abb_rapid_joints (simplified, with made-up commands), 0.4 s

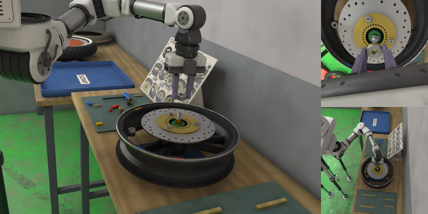R joints -54 108 82 116 70 89 -148, 660 -48 215, 0 0 -100, 100 -8 0, 33. Torso joints 645. Base. Camera 249 -801 541, 38 83 -40, 92 -38 8
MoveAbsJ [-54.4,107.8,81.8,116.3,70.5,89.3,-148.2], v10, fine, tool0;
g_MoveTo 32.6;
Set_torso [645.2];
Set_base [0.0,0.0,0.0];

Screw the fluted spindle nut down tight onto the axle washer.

MoveAbsJ [-54.5,107.3,82.7,116.8,71.3,88.6,-148.3], v30, fine, tool0;
g_MoveTo 0.0;
